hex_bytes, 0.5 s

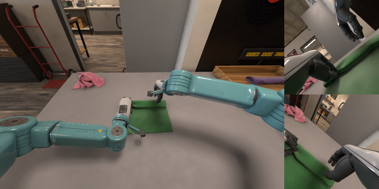R 75 391 397, -10 99 9, -5 -10 99, 26, tips 15 26 124, 21 68 126, 4 68 125. L -63 434 382, 6 74 67, 4 67 -74, 0, tips 16 -37 125, 22 -53 126, 7 -52 126. Base. Head 0 43. Camera 1284, 0 68 73, 100 0 0

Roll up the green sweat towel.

7D197C893AC47FB842B9A800800800800800800800800800800800800800800800FFF800800800800800800800800800800800800800800
